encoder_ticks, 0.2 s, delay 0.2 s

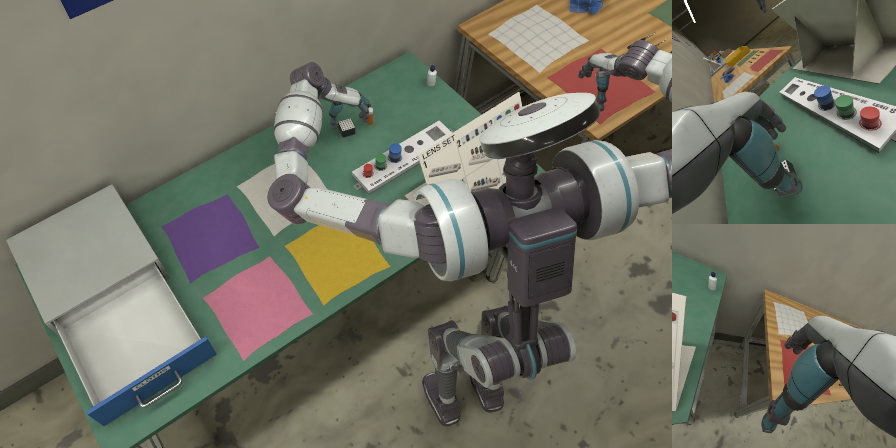R joints 70 107 -50 131 70 -53 47, 518 -502 281, 0 0 -100, 99 -15 0, 119, tips 21 -14 152, 30 130 154, 6 130 155. L joints 81 41 -53 75 101 -82 -67, 778 225 119, -2 -6 -100, 3 100 -6, 84, tips 21 -3 154, 29 -109 155, 6 -105 155. Torso joints 474. Base. Camera -620 606 1742, 52 -11 -85, -28 -96 -5
2839,3262,1480,3536,2848,1450,2586,119,21,-14,152,30,130,154,6,130,155,2974,2518,1448,2905,3194,1117,1286,84,21,-3,154,29,-109,155,6,-105,155,474,0,0,2048

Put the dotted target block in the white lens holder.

2839,3261,1479,3536,2848,1451,2586,119,21,-14,152,30,130,154,6,130,155,3002,2486,1428,2852,3153,1134,1295,69,21,-11,154,30,-103,155,6,-101,155,475,0,0,2048
